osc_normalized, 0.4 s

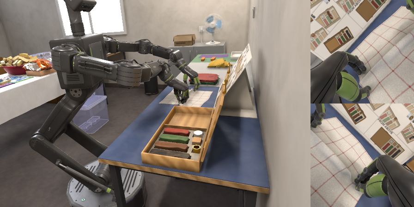R 528 0 16, 2 3 -100, 100 -2 2, 0, tips 14 38 125, 24 48 125, 6 52 126, -10 43 56, -22 42 51. L 584 201 18, 2 -1 -100, -88 48 -2, 36, tips 15 -23 124, 24 -75 125, 6 -73 125, -10 -40 64, -21 -39 58. Base. Camera 563 -1076 446, -15 91 -37, 99 13 -9

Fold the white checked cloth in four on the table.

[0.000, 0.000, 0.000, 0.000, 0.000, 0.000, 1.00, 0.000, 0.000, 0.000, 0.000, 0.000, 0.000, 0.000, 0.000, 0.000, 0.000, 0.000, 0.000, 0.000, 0.000, 0.000, -0.003, -0.014, -0.008, 0.000, 0.000, 0.000, 0.14, 0.000, 0.000, 0.000, 0.000, 0.000, 0.000, 0.000, 0.000, 0.000, 0.005, 0.006, 0.002, -0.001, -0.001, 0.008, 0.000, 0.000, 0.000]
